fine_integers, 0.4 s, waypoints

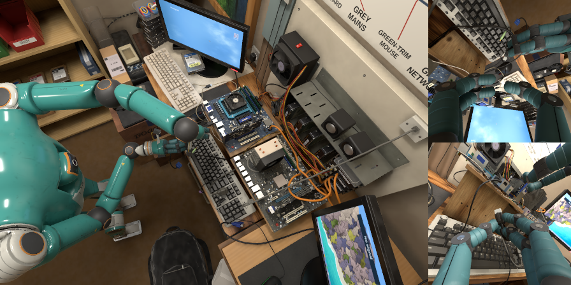R 576 6 904, 98 -22 3, -18 -71 68, 0, tips 0 -10 144, 12 12 146, -12 -1 143. L 610 7 985, 17 40 -90, -89 45 3, 12, tips 0 15 129, 12 -14 130, -12 -14 130. Base. Camera 531 -396 1776, 16 38 -91, 94 -34 2
57622,601,90353,17541,4703,16628,0,0,-972,14430,1151,1189,14558,-1152,-98,14293,60975,683,98536,-14312,23533,3665,1213,0,1522,12921,1151,-1398,13039,-1151,-1403,13042,0,0,0

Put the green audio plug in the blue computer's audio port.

54908,-2079,91249,19206,4461,16712,0,0,2714,11735,1151,-1840,12875,-1152,-2561,12637,60990,706,98503,-14314,23516,3663,1187,0,1546,12967,1151,-1389,13028,-1152,-1351,13049,-2,-2,1
